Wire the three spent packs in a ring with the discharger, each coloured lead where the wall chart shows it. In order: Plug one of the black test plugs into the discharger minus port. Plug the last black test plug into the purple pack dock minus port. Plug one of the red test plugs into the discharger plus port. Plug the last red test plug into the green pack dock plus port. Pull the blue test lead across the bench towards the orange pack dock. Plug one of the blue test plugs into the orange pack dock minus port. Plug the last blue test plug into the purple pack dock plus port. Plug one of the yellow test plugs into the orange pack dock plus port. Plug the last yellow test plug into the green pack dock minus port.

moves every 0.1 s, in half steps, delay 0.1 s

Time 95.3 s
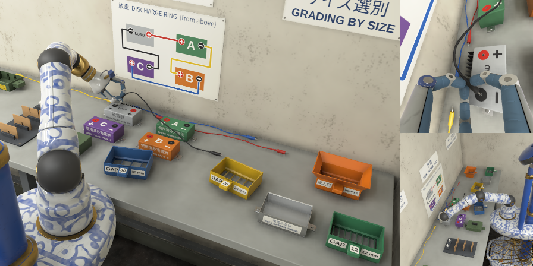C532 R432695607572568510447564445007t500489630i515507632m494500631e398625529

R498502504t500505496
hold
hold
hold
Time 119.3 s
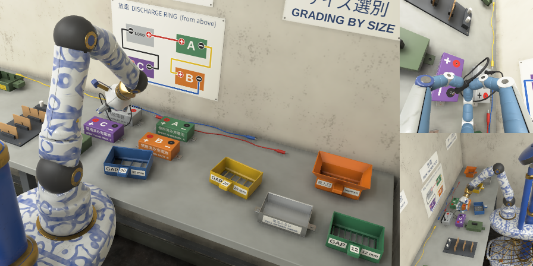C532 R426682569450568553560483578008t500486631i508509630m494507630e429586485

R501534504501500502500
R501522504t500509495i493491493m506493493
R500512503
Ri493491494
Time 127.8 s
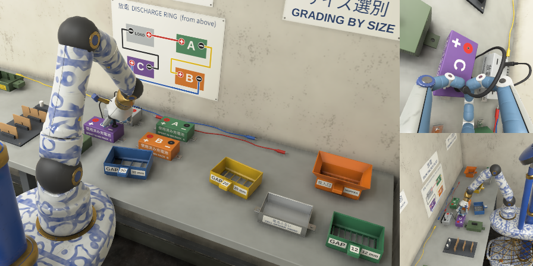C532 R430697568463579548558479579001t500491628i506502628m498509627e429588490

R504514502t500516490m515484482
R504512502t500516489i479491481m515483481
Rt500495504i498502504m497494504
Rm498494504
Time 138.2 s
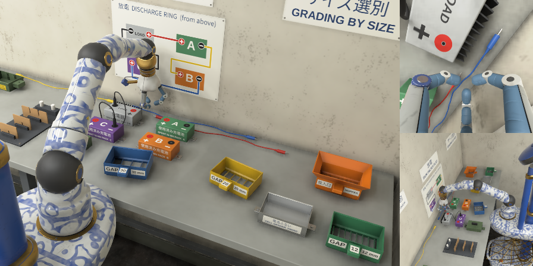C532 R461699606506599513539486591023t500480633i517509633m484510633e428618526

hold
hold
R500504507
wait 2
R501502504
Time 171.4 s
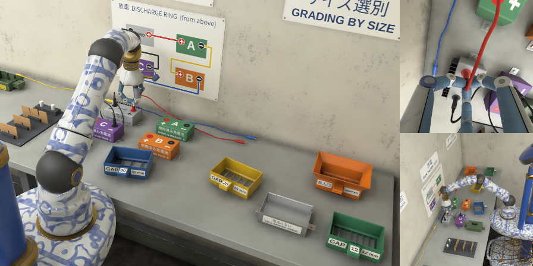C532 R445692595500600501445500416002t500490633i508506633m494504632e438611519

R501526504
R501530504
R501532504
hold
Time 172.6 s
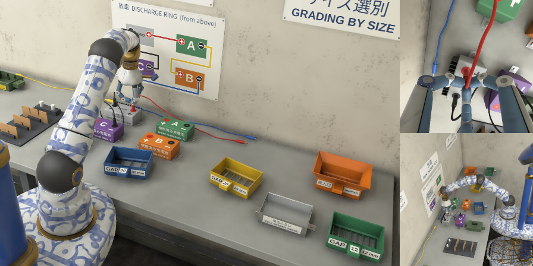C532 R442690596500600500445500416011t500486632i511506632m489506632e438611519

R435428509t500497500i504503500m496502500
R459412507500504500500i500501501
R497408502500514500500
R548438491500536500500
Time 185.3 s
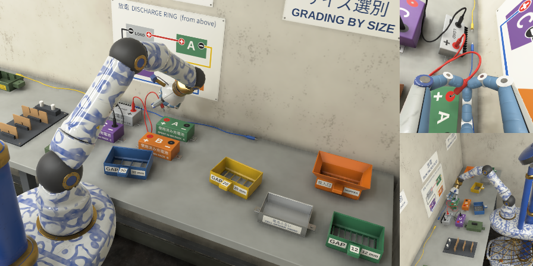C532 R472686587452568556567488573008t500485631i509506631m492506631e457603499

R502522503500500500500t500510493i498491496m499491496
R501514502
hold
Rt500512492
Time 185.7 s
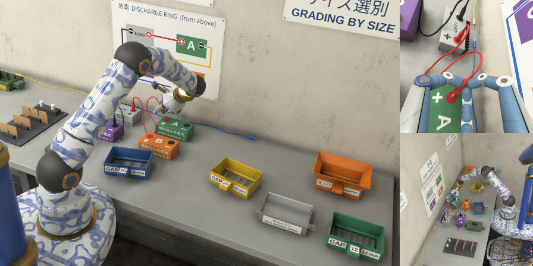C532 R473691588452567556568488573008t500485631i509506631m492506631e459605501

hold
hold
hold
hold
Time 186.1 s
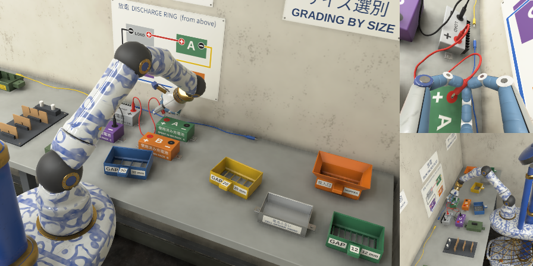C532 R473691588452567556568488573009t500485631i509506631m491506631e459605501

hold
R501506504
R501510504
R502512506
R502510506
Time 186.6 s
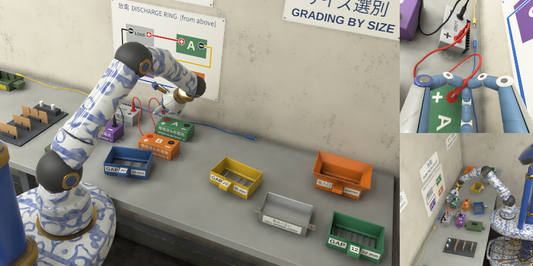C532 R473692588452567556568488573009t500485631i509506631m491506631e459606501

R502512506
R501512504
R501512504
R501510504
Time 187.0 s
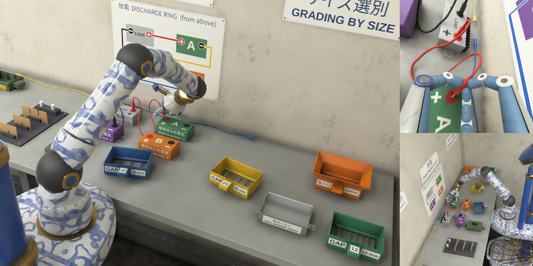C532 R473693588452567556568488573009t500485631i509506631m491506631e460607502

R501508504
R501508502
R501508502
R501508504
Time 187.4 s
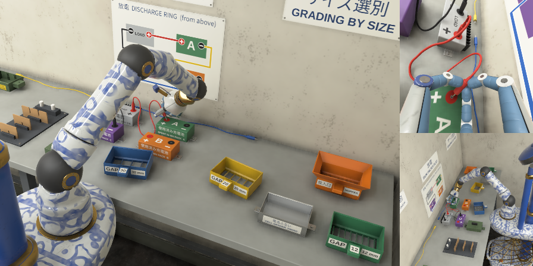C532 R474694589452567556568488573009t500485631i509506631m491506631e460608502

hold
R501508504
R501508504
R500504503t500511493
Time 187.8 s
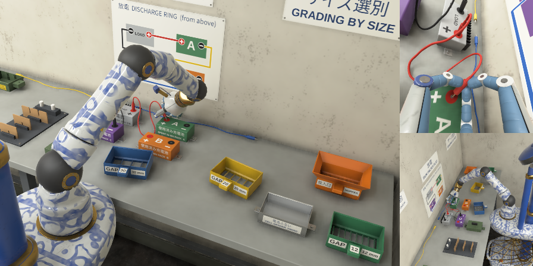C532 R474695589452567556568488573009t500485631i509506631m491506631e461608502

Rt500512491i496489494m502491495
Rt500513491
Rt500512491
Rt500512492i497489495
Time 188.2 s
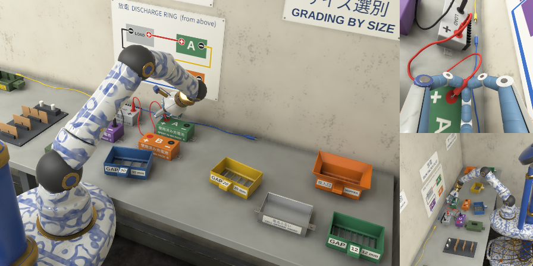C532 R474695589452567556568488573009t500485631i509506631m490506631e461608502

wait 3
R500506503
R503506500
R506504498t500513491i496489494m503490495
R510500493499500498500t500514490i494488492m504489493
R514498488498500497500m505489493
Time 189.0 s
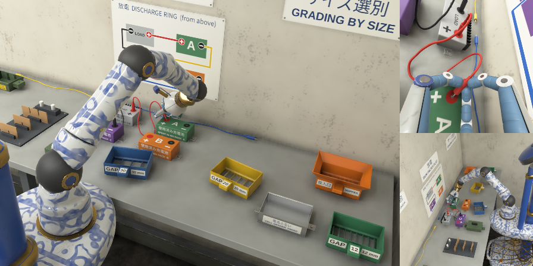C532 R474695588452567556568488573009t500485631i509506631m491506631e461608502

R516498484498502494500t500514489
R519498485497502492500i493488492
R520500484495500493500t500515491i484491487m514491486
R518504487495500493500
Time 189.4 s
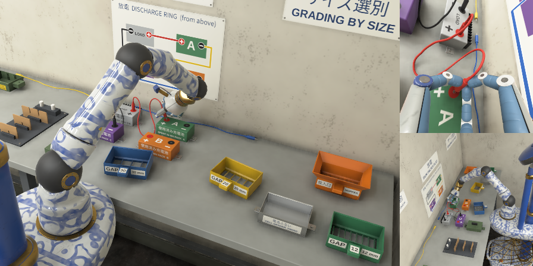C532 R476694586454569556568486572010t500484632i510505631m491506632e460606501

R511508492i486491490m512491487
R504506499
hold
hold
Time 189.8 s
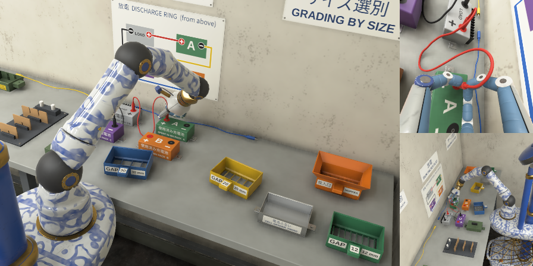C532 R478694584456571555567486572007t500484633i507505629m494507630e459605500

hold
hold
R498506504
R498508504
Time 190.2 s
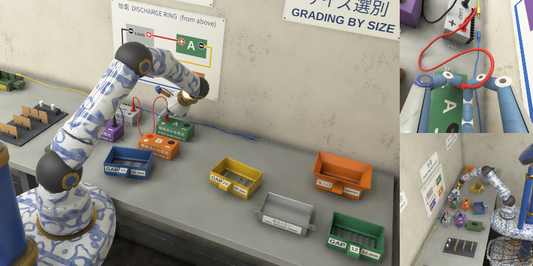C532 R478694584456571555567486573006t500484633i507505629m494507630e459605500

R498510504
R500512503i488492490m510491490
R500516503
R501518504
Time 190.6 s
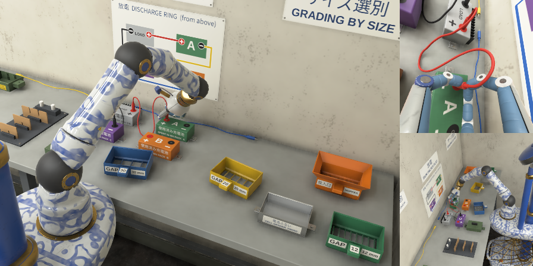C532 R478694584456571555567486572006t500485633i507505629m494507630e459605500

R501518504
R500504503
hold
hold
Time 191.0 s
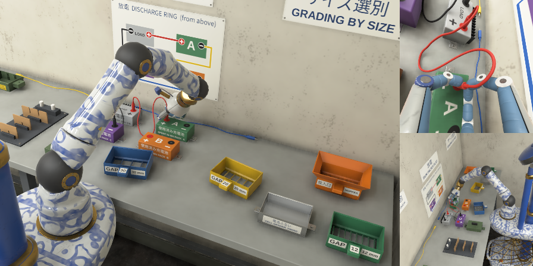C532 R478695584456571555567486573006t500485633i507505629m494507630e459605500

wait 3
R500500503t500511493i491494493m508493493
R500498503t500504498i497498498m503497498
R500496503496500498500t500499500i501500500m499500500
R500496503490500492500i501500500m499501500
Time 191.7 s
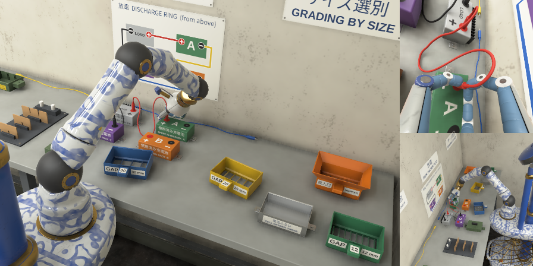C532 R478695584456571555567486572006t500485633i507505629m494507630e459605500

R497496502473500479500t500499499i502501499m499501499
R497496502457500467500t500498499i502501500m499501499
R498494504447500459500t500494499i506503500m493503500
R500494503443502457500t500496499i508504502m491503501
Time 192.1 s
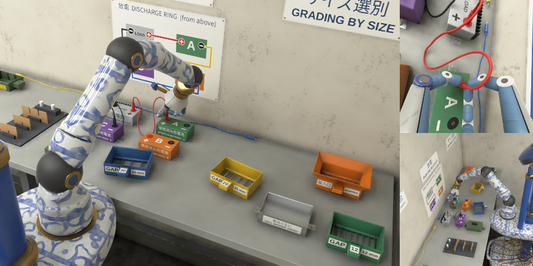C532 R478694583464582544566489574010t500483633i508506629m492509631e451603504

R500496503446502457500t500499500m492502502
R498498504454502462500i505502502m495500502
R498502504471500476500i503501502
R500504503488500489500
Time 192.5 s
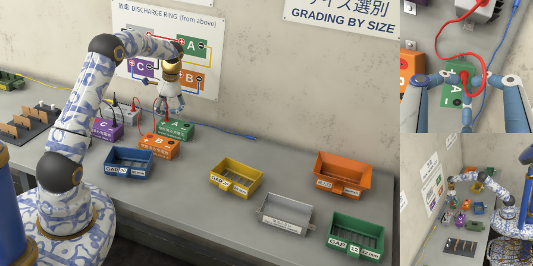C532 R478692582495600506564499577024t500479633i516510631m484511632e438607515

hold
hold
hold
hold
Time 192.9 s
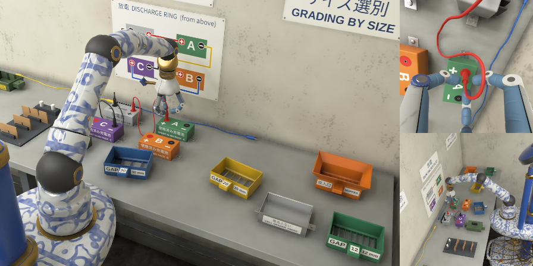C532 R479692582500600501564499577025t500479633i517510632m483510632e436608517

R500504503498500501500t500504500i498498500m502498500
R498504501t500506500i496497500m504497500
hold
Rt500505500i496498500m504498500
Rt500504500i496498500m504498500
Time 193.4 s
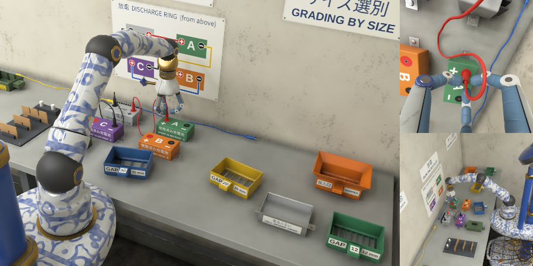C532 R478692582500600500564500577018t500484633i515509633m485508633e436608517

Rt500504500i496498500m504498500
Rt500505500i496497500m504498500
Rt500505500i496497500m504498500
Rt500500499i496497500m504497500
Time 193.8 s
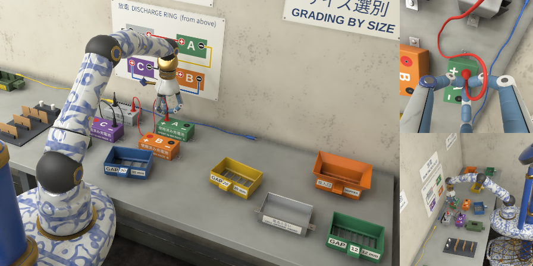C532 R478692582500600500564500577007t500490633i510506633m490506633e436608517

Rt500501499i499500499m501499499
Rt500510493i488493490m512493490
R500504503t500519486i478488478m521488478
Rt500523480i473485469m527485469
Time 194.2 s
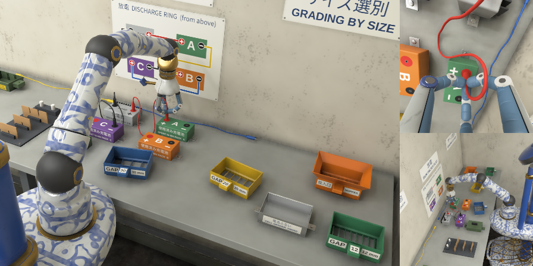C532 R478692582500600500564500577002t500491633i508504633m492504633e436608517

hold
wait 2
R501506504
R501512504
R501518504
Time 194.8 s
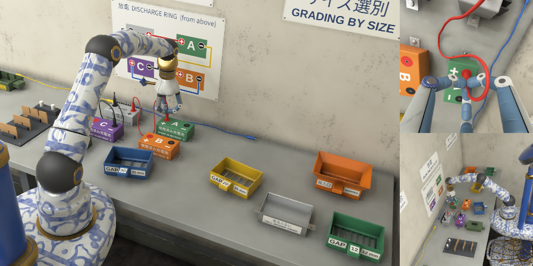C532 R478692581500600500564500577002t500493633i508505633m492505633e436608517

R501524504
R501526504
R501528504
R501530504
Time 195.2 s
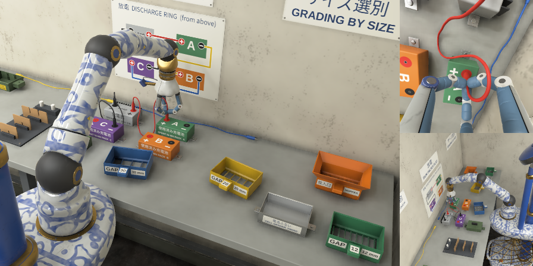C532 R478693581500600501564500577002t500493632i508505633m492506633e436608517

R501532504
hold
R501534504
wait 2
R502504506t500519483i475485473m525485473
R502502506t500507492i487492487m513492487
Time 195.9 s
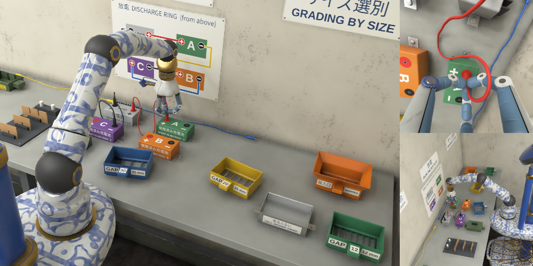C532 R478693581500600501564499577003t500493632i508505632m492506632e436608517

Rt500493498i503501497m497501497
R502500503t500497500i501501500m498501500
R514482500t500491501i507505501m493505501
R529462497t500491502i509506502m492505502
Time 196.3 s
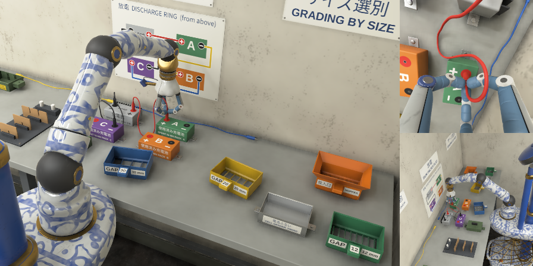C532 R479693582500600500564500577006t500488631i509505631m491505630e437609517

R550446495t500494501i506504501
R560434492
R543422499500498500500m499500500
R511418512502494499500
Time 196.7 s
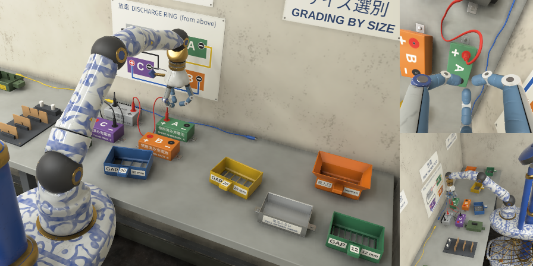C532 R488681580500600500564500577023t500481633i516510633m483510632e441609515

R470450541505484497500
R440490564507476495500
R426518576508472494500
R428528575508472494500
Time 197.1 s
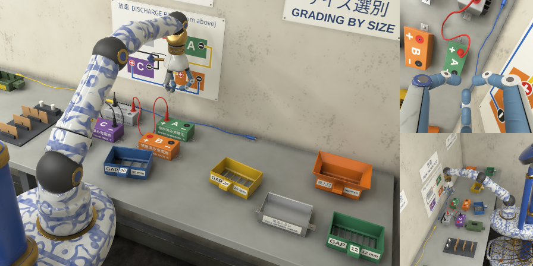C532 R484670587501600504555496583023t500481633i516510633m483509632e441610517

R440526561507476495500
R459520546505484497500
R478512525503492498500
hold
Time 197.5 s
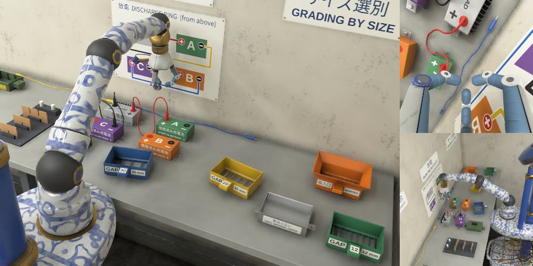C532 R471674599504600509540490591023t500481633i516510633m483509632e435613521

hold
hold
hold
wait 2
R500502507
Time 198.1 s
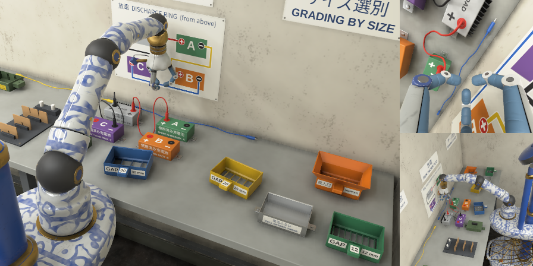C532 R470675600504599510539489592023t500481633i516510633m483509632e435613521

hold
R502504506
hold
hold
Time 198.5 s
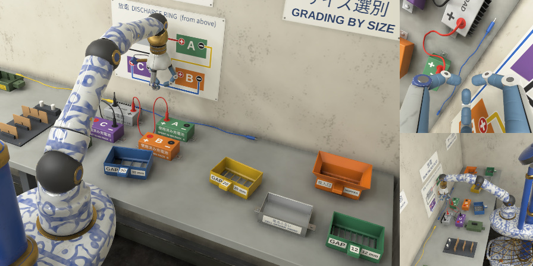C532 R471675600504599510539490592023t500481633i516510633m483509632e435613521

hold
R502526506
R504552509502500499500
R506576513
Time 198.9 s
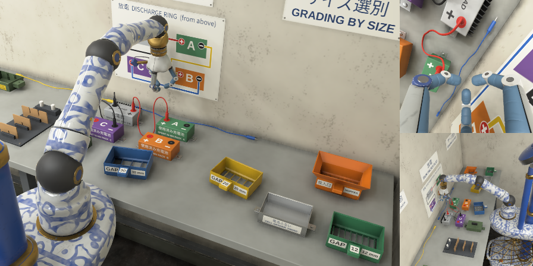C532 R471678600504599510539489592023t500481633i516510633m483509632e435613522

R508592511502500499500
R508596511502500499500
R508588514
R507576517
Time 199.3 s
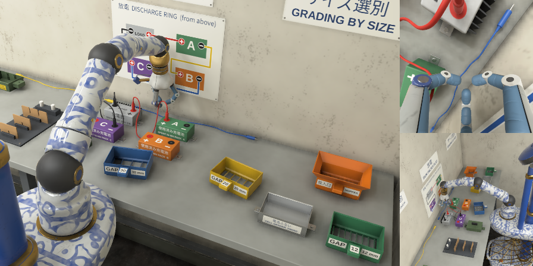C532 R473697602505599511539488591023t500481633i516510633m483509632e436617524

R507566520
R505548518
R503528515
R501514509
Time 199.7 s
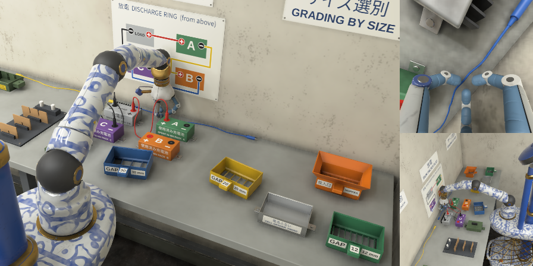C532 R474708604505599511539488591023t500481633i516510633m483509632e438624528

hold
hold
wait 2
R502506506
R502510506
